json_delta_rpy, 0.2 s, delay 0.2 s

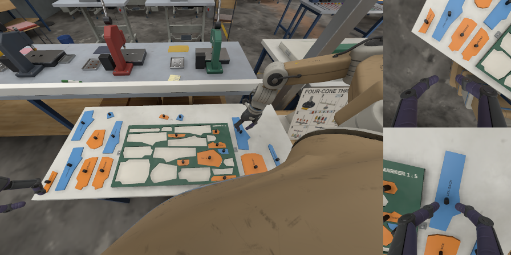R 278 -445 45, 0 0 -100, -28 -96 0, 31, tips 0 -24 146, 0 24 146. L 330 363 184, 0 0 -100, 19 -98 0, 33, tips 0 25 146, 0 -25 147. Base. Head -28 56. Camera 80 -34 605, 49 -26 -83, -47 -88 0

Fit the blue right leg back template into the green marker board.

{"right": {"position": {"x": 0.0, "y": 0.1, "z": -8.9}, "grip": 0.15, "thumb": {"thumb_x": 0.0, "thumb_y": 2.5, "thumb_z": 0.0}, "index": {"index_x": 0.0, "index_y": -2.4, "index_z": 0.0}}}
